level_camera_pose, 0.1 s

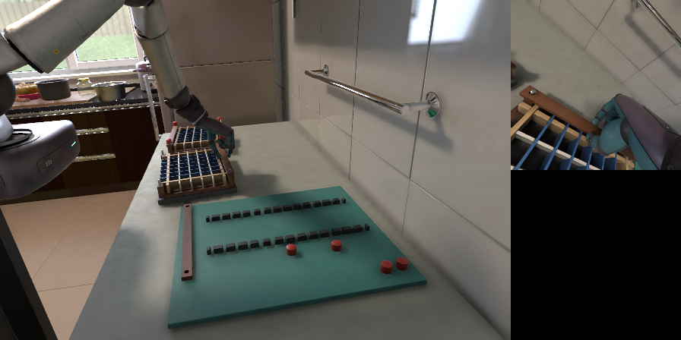R -126 364 979, 3 100 0, 98 -3 18, 7, tips 15 30 124, 16 61 125, 6 43 71, -10 40 64, -20 35 60. Base. Camera 437, -3 40 92, 100 6 0
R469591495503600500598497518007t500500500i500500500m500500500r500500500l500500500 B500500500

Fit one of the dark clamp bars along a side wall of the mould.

R469591495503600500598497518000t501507498i501493498l501500500
